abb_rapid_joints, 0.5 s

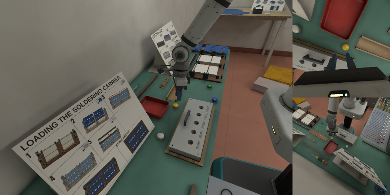R joints 2 34 115 0 30 -22, 536 -14 892, 0 0 -100, 33 -94 0, 29. Torso joints 539. Base. Camera 451 613 1370, 30 -73 -61, -94 -33 -6
MoveAbsJ [1.8,34.5,115.5,0.3,29.8,-21.6], vmax, fine, tool0;
g_MoveTo 29.5;
Set_torso [538.6];
Set_base [0.0,0.0,0.0];

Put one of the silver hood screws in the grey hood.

MoveAbsJ [10.1,40.6,103.7,0.4,35.6,-50.2], vmax, fine, tool0;
g_MoveTo 18.5;
